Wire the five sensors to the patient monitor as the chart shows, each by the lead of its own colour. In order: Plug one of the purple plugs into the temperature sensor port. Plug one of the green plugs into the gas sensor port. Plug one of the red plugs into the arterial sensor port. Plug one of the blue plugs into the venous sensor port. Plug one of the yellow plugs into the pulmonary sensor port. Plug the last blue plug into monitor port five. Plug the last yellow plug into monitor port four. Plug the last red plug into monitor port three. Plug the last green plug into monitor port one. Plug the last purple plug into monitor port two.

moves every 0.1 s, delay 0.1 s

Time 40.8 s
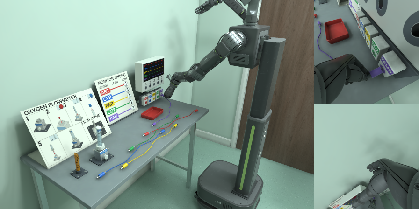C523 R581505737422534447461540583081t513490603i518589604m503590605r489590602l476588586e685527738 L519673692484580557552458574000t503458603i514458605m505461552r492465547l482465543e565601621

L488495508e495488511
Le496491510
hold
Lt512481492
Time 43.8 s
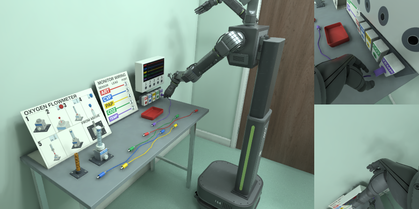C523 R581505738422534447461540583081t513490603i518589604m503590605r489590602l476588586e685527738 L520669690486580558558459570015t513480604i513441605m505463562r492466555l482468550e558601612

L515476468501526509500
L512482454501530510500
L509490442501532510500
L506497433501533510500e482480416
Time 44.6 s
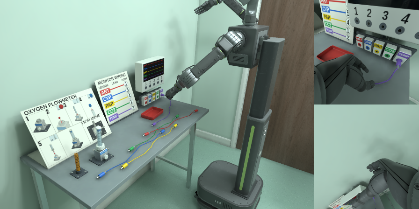C523 R581505738422534447461540583081t513490603i518589604m503590605r489590602l476588586e685527738 L526661662507578562594474522015t513480604i513441605m505463562r492466556l482468550e545594565

L504505425501534510500e507461439
L503505425501534511500e511464447
L504506427501533510500
L504505435500529509500
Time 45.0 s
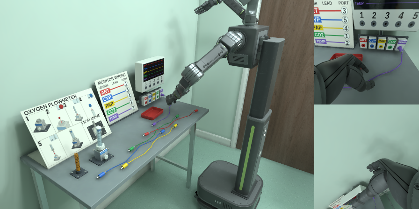C523 R581505738422534447461540583081t513490603i518589604m503590605r489590602l476588586e685527738 L527662634521579557597488480015t513480604i513441605m505463562r492466556l482468550e547582544

L505505444500526507500
L504504454500521506500
L503504462499517505500
L502503472499511504500
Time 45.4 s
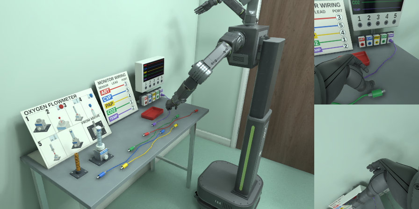C523 R581505738422534447461540583081t513490603i518589604m503590605r489590602l476588586e685527738 L529664615531581549587497450015t513480604i513441605m505463562r492466556l482468550e555577531

L501501484
L500500493
hold
hold
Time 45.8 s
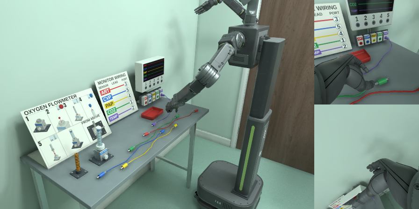C523 R581505738422534447461540583081t513490603i518589604m503590605r489590602l476588586e685527738 L529665607533583545582500442015t513480604i513441605m505463562r492466556l482468550e562579527

hold
hold
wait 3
L501500501
hold
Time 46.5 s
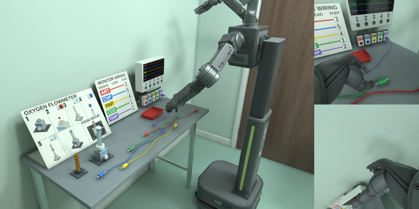C523 R581505738422534447461540583081t513490603i518589604m503590605r489590602l476588586e685527738 L529665607532583546582500442015t513480604i513441605m505463562r492466556l482468550e562580527

hold
hold
L503502502500501500500
L505506504
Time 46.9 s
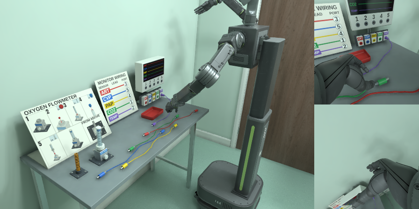C523 R581505738422534447461540583081t513490603i518589604m503590605r489590602l476588586e685527738 L529665608532583546582500442015t513480604i513441605m505463562r492466556l482468550e562580527

L508513509500502500500
L510518513
L511522515
L511522514500501501500
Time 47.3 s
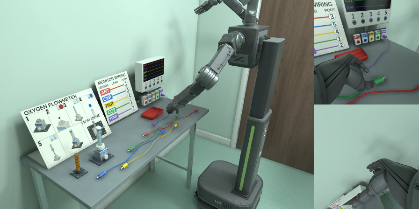C523 R581505738422534447461540583081t513490603i518589604m503590605r489590602l476588586e685527738 L531670611533583545581500441015t513480604i513441605m505463562r492466556l482468550e562583529

L510521511
L508518508
L505515505
L503511502
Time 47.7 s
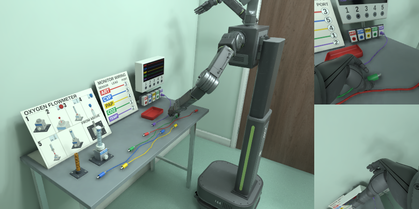C523 R581505738422534447461540583081t513490603i518589604m503590605r489590602l476588586e685527738 L534677615533583545580500440015t513480604i513441605m505463562r492466556l482468550e564590533

L501508500500500500500
hold
hold
hold
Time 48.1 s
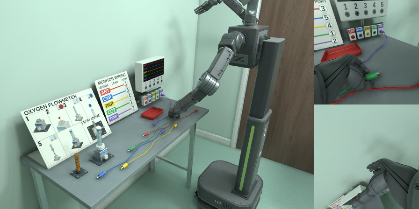C523 R581505738422534447461540583081t513490603i518589604m503590605r489590602l476588586e685527738 L534679615533583545580500440015t513480604i513441605m505463562r492466556l482468550e566593534

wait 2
L501499500t500499500
Lt500496500i500504500
L501499501
L502499501t499496500
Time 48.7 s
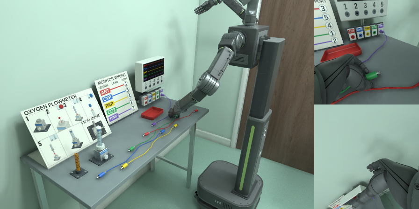C523 R581505738422534447461540583081t513490603i518589604m503590605r489590602l476588586e685527738 L535679615533583545580500440012t513478604i513443605m505463562r492466556l482468550e566593534

L502499501t500497500i500504500
L502498501t500497500
L501496501500499500500t500497500i500504500
L501492500500496499500t500501500i500501500
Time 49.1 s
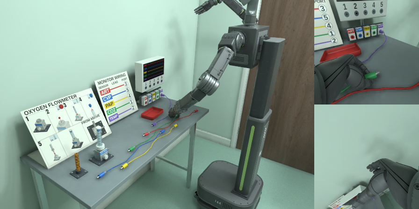C523 R581505738422534447461540583081t513490603i518589604m503590605r489590602l476588586e685527738 L535679616534583545580500440007t513474604i513447605m505463562r492466556l482468550e565593534

L500487502500492498500t500495498i500506498m500500499r500500499l500500499
L499482505501488496500t501489496i502511496m500500497r500500497l501500498
L497480513501482494500t501485495i502513495
L495481521501477493500m500500497r500500498l501500498
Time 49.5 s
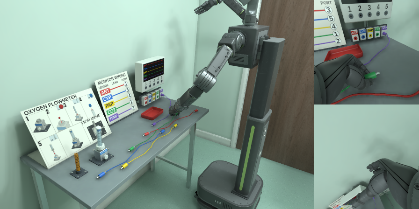C523 R581505738422534447461540583081t513490603i518589604m503590605r489590602l476588586e685527738 L535675617531582548585498448005t513473604i513449605m505463561r492466554l482468549e561588534

L492486530501473492500m500500497r500500498l500500498
L491490537501471491500i502512496r500500498l500500498
L491492542501469490500m500500497r500500498l500500498
L491493545500469490500
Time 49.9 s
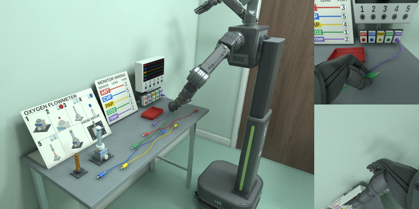C523 R580505738422534447461540583081t513490603i518589604m503590605r489590602l476588586e685527738 L531670628522578558597490477005t512473604i513449605m505463557r492466551l482467546e553585539

L491493546500468490500t502487496m500500498r499500498l500499498
L491493547501468490500m500500498r499500498
L490493547501468490500
L490493547501468490500m500500498r500499498l500499499
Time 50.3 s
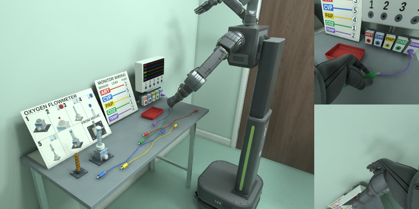C523 R581505738422534447461540583081t513490603i518589604m503590605r489590602l476588586e685527738 L527668644509576565597478513005t512473604i513449605m505463554r491466549l482467544e552593551

L490493547501468490500e503526556
L490493547501468490500e504523561
L490493547501468490500e506519565
L490494546501469491500e509515567
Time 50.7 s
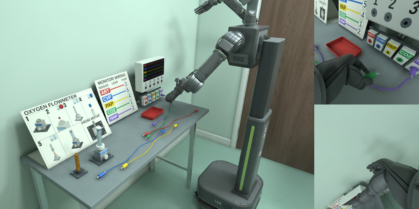C523 R581505738422534447461540583081t513490603i518589604m503590605r489590602l476588586e685527738 L524666658495575566585468542005t512473604i513448605m505463553r492465548l482466543e553602568

L490498541500472492500
L488502535500477493500
L487508527500483495500
L486513519501488496500
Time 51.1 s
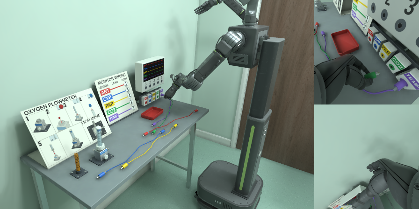C523 R581505738422534447461540583081t513490603i518589604m503590605r489590602l476588586e685527738 L519666674481576562561460568005t512473604i513448605m505463553r492465548l482466543e556607589

L487513512501492498500
L488511508
L491506505500498500500
L493503503500499500500
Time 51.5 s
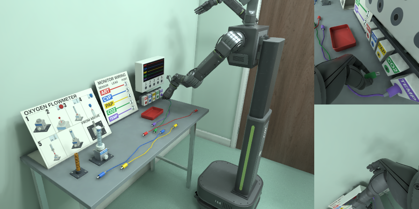C523 R581505738422534447461540583081t513490603i518589604m503590605r489590602l476588586e685527738 L514670679477576561553458573005t512473604i513448605m505463553r492465548l482466543e558606600

L495500502
L496500501
hold
hold
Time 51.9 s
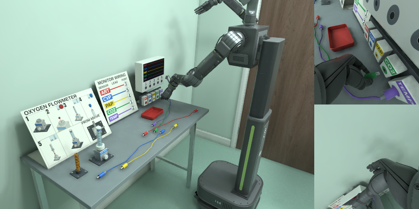C523 R581505738422534447461540583081t513490603i518589604m503590605r489590602l476588586e685527738 L513671680477576560553458574005t512473604i513448605m505463553r492465548l482466543e558605603

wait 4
L500499498
hold
L499499498
hold
L500499498
Lt503487496m500499500r500499499l500499499
hold
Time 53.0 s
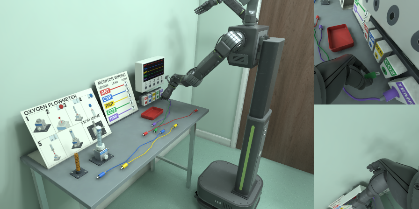C523 R581505738422534447461540583081t513490603i518589604m503590605r489590602l476588586e685527738 L512671680477576560553458574005t512473604i513448605m505463553r492465548l482466543e558605603

hold
L499499500500499500500
L497499501
L495498503500498500500
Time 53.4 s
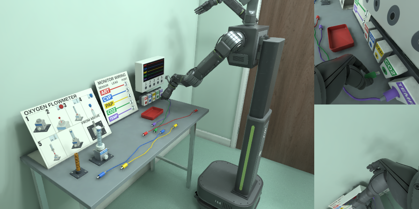C523 R581505738422534447461540583081t513490603i518589604m503590605r489590602l476588586e685527738 L512671679477576560553458574005t513473604i513448605m505462553r492464547l482465542e558605603

L494498503500497499500
L494498504
L494498503500498500500
L494498503
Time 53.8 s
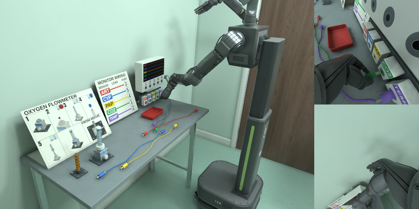C523 R581505738422534447461540583081t513490603i518589604m503590605r489590602l476588586e685527738 L510670681476577560550458575005t513473604i513448605m505462553r492464547l482465542e558604606

L495499502
L497499502
L498499500
hold
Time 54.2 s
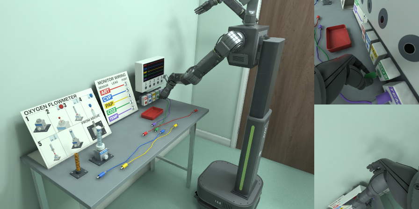C523 R581505738422534447461540583081t513490603i518589604m503590605r489590602l476588586e685527738 L509670682475577559550458576005t513473604i513448605m505462553r492464547l482465542e558603608

L499499499
hold
hold
L499499500t503485495i502515494
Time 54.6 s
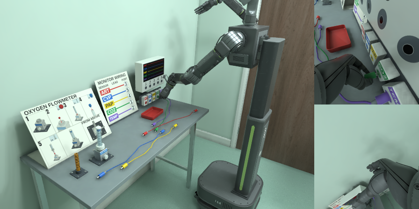C523 R581505738422534447461540583081t513490603i518589604m503590605r489590602l476588586e685527738 L508670682475577559550458576005t512472604i513448605m505462553r492464547l482465542e558603608

Lt504478491i504522490l500500501
L499498501t504477490i504523489
L499498501t505476490
L498498502i504524489
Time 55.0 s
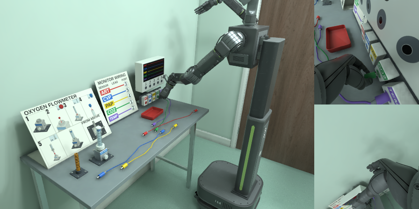C523 R581505738422534447461540583081t513490603i518589604m503590605r489590602l476588586e685527738 L508670682475577559550458576004t512471603i515448605m505462553r492464547l481465543e558603609

L497498503500500500500
L496499503
L496499503
L496499504
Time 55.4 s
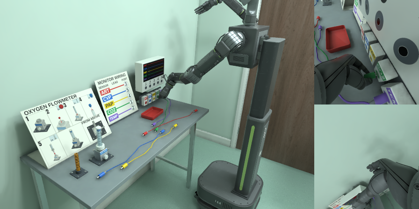C523 R581505738422534447461540583081t513490603i518589604m503590605r489590602l476588586e685527738 L507670683475577559550458576004t511471604i513448605m505462553r492464547l481465543e558602610

L496499503
L496499503
hold
hold
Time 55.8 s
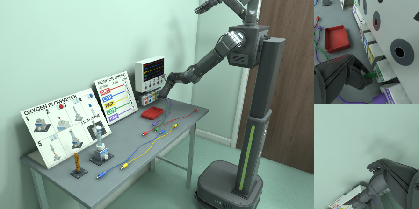C523 R581505738422534447461540583081t513490603i518589604m503590605r489590602l476588586e685527738 L507670683475577559549458576004t510471603i513448605m505462553r492464547l481465543e558602611

hold
L498499502t506483494i503519493
L499499501t502494498i501507498
Lt500501500i500499500
L500500501t500502500
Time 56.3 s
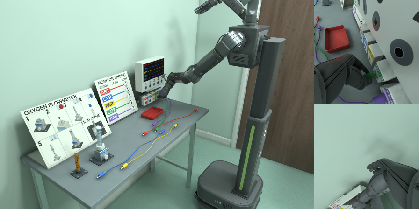C523 R581505738422534447461540583081t513490603i518589604m503590605r489590602l476588586e685527738 L507670683475577559550458576004t510471603i513447605m505462553r492464547l481465543e558602611

Lt501502500i500499500
L502499498t501502500i500499500
L505500496500501499500t500503500i500498499
L507501494499502499500t500502500
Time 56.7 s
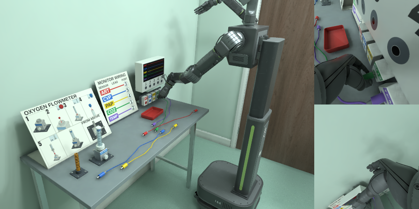C523 R581505738422534447461540583081t513490603i518589604m503590605r489590602l476588586e685527738 L507670684475577559550458576008t510474603i513444605m505462553r492464547l481465543e558602611

L511503492499503498500i500499500
L513504490498503497500t500501500e497503489
L514504490498504497500t501502501m500501504r500502502l500500501
L513504490498504497500t502502501m500500505r500502505l501502503
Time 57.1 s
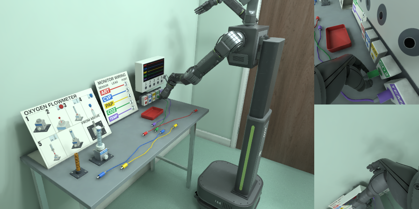C523 R581505738422534447461540583081t513490603i518589604m503590605r489590602l476588586e685527738 L510671682479578558551458575011t510476603i513443605m505462553r492464547l481465543e558603608

L512503492498503497500t502502501m500500505r500501504l501502505
L508502493499502498500m500499503r500500506
L505501496m500500502
Lm500500502l500500501
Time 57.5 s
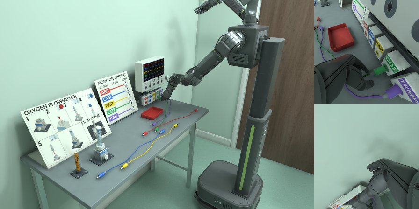C523 R581505738422534447461540583081t513490603i518589604m503590605r489590602l476588586e685527738 L514672679483580557552458574013t512478605i513443605m506462559r492466553l482467548e558604604

Ll500500501
Lm500500502r500500501l500500501
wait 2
Lt500494500i500504500m500501501l501500501
hold
Lt500495500i500504500
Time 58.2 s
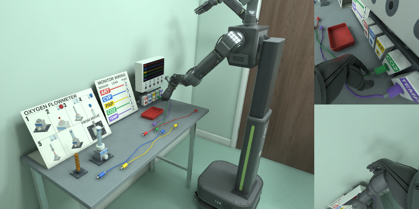C523 R581505738422534447461540583081t513490603i518589604m503590605r489590602l476588586e685527738 L514672679483580558553458574011t512477605i513444605m506463562r492466556l482467550e558605604

Lt500495500i500504500
Lt500495500i500504500
Lt500495500i500505500
Lt500495500i500505500
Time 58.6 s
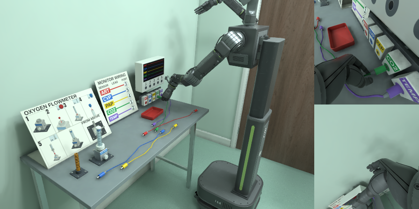C523 R581505738422534447461540583081t513490603i518589604m503590605r489590602l476588586e685527738 L514672679483580558553458574001t512470605i513449605m506463562r492466556l483467550e558605604

Lt500495500i500505500
Lt500494500i501505500
Lt500494500i501506499
Lt500494499i501507498
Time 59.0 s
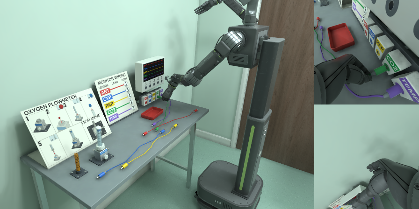C523 R581505738422534447461540583081t513490603i518589604m503590605r489590602l476588586e685527738 L514672679483580558553458574000t512465605i513453606m506463562r492466556l483467550e558605604

hold
Lt501486496i502512496r500500499l500500499
Lt503478492i504520492m500500497r500500497l500500498
L499499499t503472487i505526487
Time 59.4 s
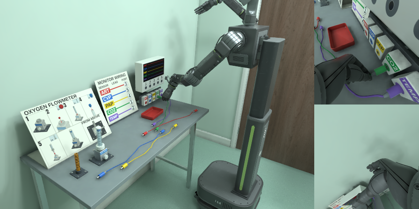C523 R581505738422534447461540583081t513490603i518589604m503590605r489590602l476588586e685527738 L514672679483580558553458574000t512464606i513454606m506463562r492466556l482467550e558605604

Lm500500497l500500498
L498500500i505526487m500500497r500500498l500500498
L498500501r500500498
L497499501t503473488m500500497r500500498l500500498
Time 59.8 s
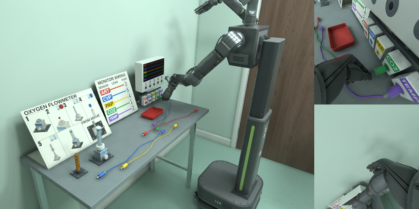C523 R581505738422534447461540583081t513490603i518589604m503590605r489590602l476588586e685527738 L514672679483580558553458574000t513463605i514454606m505462558r492466552l482467547e558605604

L496499502r500500498
L494499504m500500498r500500498l500499498
L492499505m500500498r500500498
L491499507m500500498r500499498l500499498
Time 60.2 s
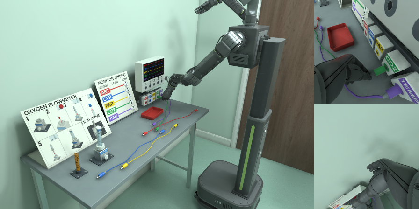C523 R581505738422534447461540583081t513490603i518589604m503590605r489590602l476588586e685527738 L514672680483580557552458574000t512463605i513454606m505462556r492466550l482466545e558604605

L489500508500500500500m500500498
L488500508l500499499
L487499509r500499499
L486497509
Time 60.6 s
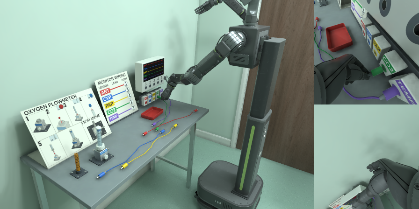C523 R581505738422534447461540583081t513490603i518589604m503590605r489590602l476588586e685527738 L512673681483580557552458574000t506458603i514456606m505461554r492465548l482465543e558603608

L487497509
L487496509r499499499
L487496509
hold
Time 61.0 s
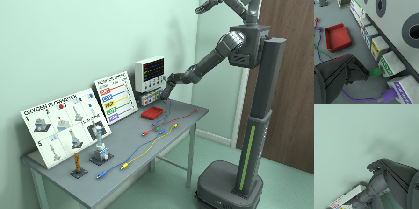C523 R582504737422533447461539583081t513490603i518589604m503590605r489590602l476588586e685527738 L511673681484581556551458575000t502458602i514456606m505460553r492464547l482465543e558602611

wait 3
L489496509
L490496508
L491497507
L492498507
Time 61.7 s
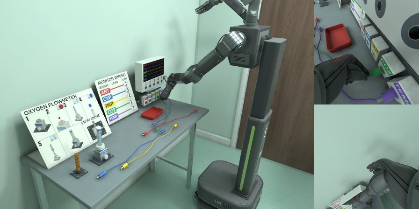C523 R582504737422533447461539583081t513490603i518589604m503590605r489590602l476588586e685527738 L511673681484581556551458575000t502458602i514456606m505460554r491464547l482465543e558602611

L492499507
L491500507
L491501508
hold
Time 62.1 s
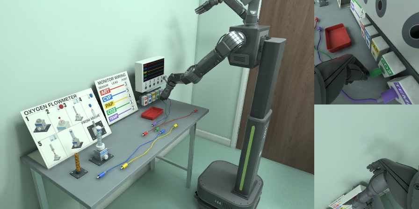C523 R582504737422534447461539583081t513490603i518589604m503590605r489590602l476588586e685527738 L511673681483581557552458575000t502458602i514456606m505460554r491464547l482465543e558602611

L490501508
hold
L490499507
L491498507
L491496507
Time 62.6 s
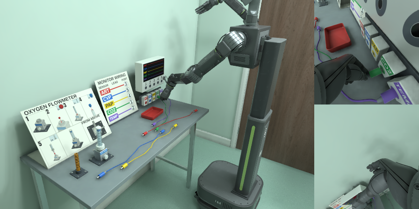C523 R582504737422533447461539583081t513490603i518589604m503590605r489590602l476588586e685527738 L511673681483581557552458575000t502457602i514457605m505460554r491464547l482465543e558602611

L491495507
L492493507
L492492507
L492492507
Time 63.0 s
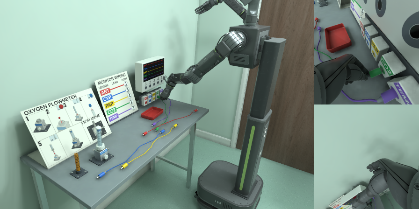C523 R582505737422534447461539583081t513490603i518589604m503590605r489590602l476588586e685527738 L511673681484581556551458575000t502457602i514456606m505460554r491464547l482465543e558602610

L493493506
hold
L495497504
L494498505
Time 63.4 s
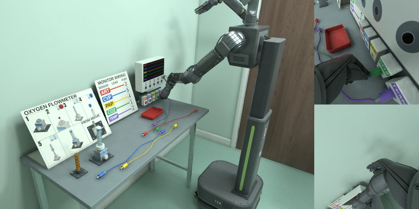C523 R581505738422534447461540583081t513490603i518589604m503590605r489590602l476588586e685527738 L510672682484581557552458575000t503457602i514457605m505460554r491464547l482465543e558602610

L494499505
L493500505
L492500506
L492501506
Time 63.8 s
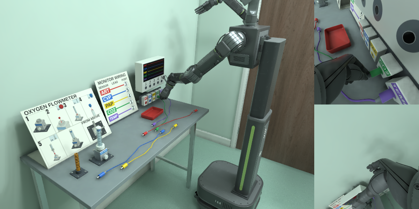C523 R581505737422534447461540583081t513490603i518589604m503590605r489590602l476588586e685527738 L510672682483581557552458575000t503457602i514457605m505460554r491464547l482465543e558602611

L491500507
hold
hold
hold
L492500506t512479491i504521489m500501500
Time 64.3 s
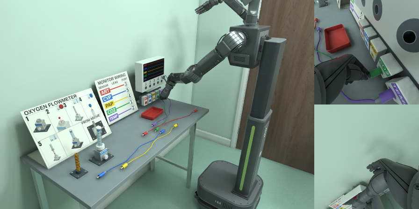C523 R582504737422533447461539583081t513490603i518589604m503590605r489590602l476588586e685527738 L510672682483581557552458575000t503457602i514458605m505460554r491464547l482465543e558602611

Lt510489496i502513494m500501501r500500501l500500501
L494499504t508508501i500497499m501502504r500502505l501502504
L495499503t508520502i498486500m501504506
L496499501t508524502i497484500m500502506r500501506l500501503
L499498498t510522502i497485500m500501504
